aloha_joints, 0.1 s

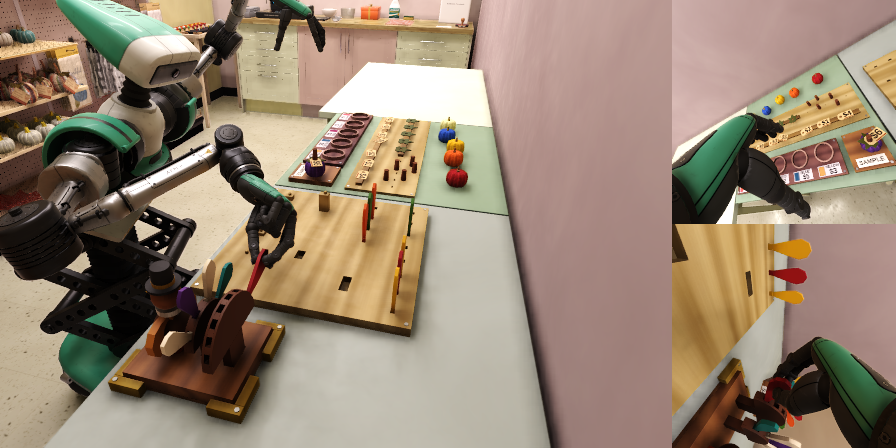R joints 103 85 -66 125 32 -104 14, 501 -494 102, -15 -82 -56, 98 -19 1, 5, tips 15 36 124, 23 55 126, 6 55 125, -10 43 56, -22 42 51. L joints 155 47 -82 91 95 -104 45, 520 196 312, 0 0 -100, -100 0 0, 96, tips 15 12 123, 21 -106 124, 4 -106 125, -13 -107 122, -28 -104 102. Torso joints 86. Base. Camera 602 -1051 502, 2 86 -52, 100 -1 2
[2.707, 0.822, -1.424, 1.590, 1.663, -1.808, 0.786, 1.00, 0.015, 0.012, 0.123, 0.021, -0.106, 0.124, 0.004, -0.106, 0.125, -0.013, -0.107, 0.122, -0.028, -0.104, 0.102, 1.792, 1.480, -1.156, 2.178, 0.567, -1.814, 0.249, 0.05, 0.015, 0.036, 0.124, 0.023, 0.055, 0.126, 0.006, 0.055, 0.125, -0.010, 0.043, 0.056, -0.022, 0.042, 0.051, 0.086, 0.000, 0.000, 0.000]

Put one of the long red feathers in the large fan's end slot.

[2.707, 0.822, -1.424, 1.589, 1.663, -1.808, 0.785, 1.00, 0.015, 0.012, 0.123, 0.021, -0.106, 0.124, 0.004, -0.106, 0.125, -0.013, -0.107, 0.122, -0.028, -0.104, 0.102, 1.792, 1.480, -1.155, 2.177, 0.567, -1.814, 0.248, 0.10, 0.015, 0.032, 0.124, 0.023, 0.060, 0.126, 0.006, 0.059, 0.125, -0.010, 0.043, 0.056, -0.021, 0.041, 0.052, 0.086, 0.000, 0.000, 0.001]
